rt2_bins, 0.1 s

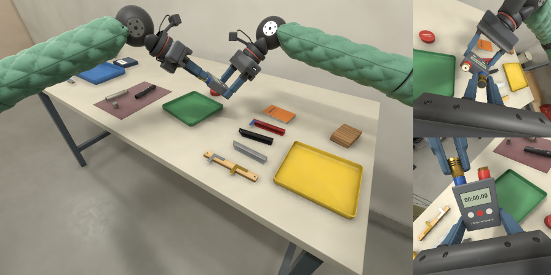R 758 -83 135, -13 63 -76, 98 21 0, 70. L 723 -8 197, 14 -75 -64, -84 -43 32, 19. Camera 148 -4 439, 76 -3 -64, -4 -100 0

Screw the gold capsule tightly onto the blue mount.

0 128 128 128 128 128 128 117 127 128 128 128 124 124 222
